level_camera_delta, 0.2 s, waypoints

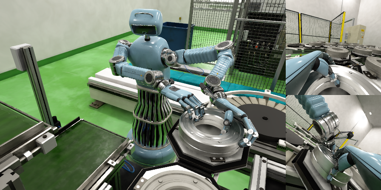R 205 486 678, 26 91 -32, 58 -41 -70, 56, tips 16 52 128, 25 126 128, 6 124 128, -11 130 123, -28 122 106. L 314 481 536, -44 69 -57, -71 12 69, 52, tips 16 -55 129, 25 -123 128, 6 -124 128, -12 -122 122, -28 -120 106. Camera 782, 0 49 87, 100 0 0

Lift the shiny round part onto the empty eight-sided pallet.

R499502501500500500514t500488499i500510500m500512500r500509500l500512500 L500503501502502501515t500512500i500488500m500488500r500488500l500484499
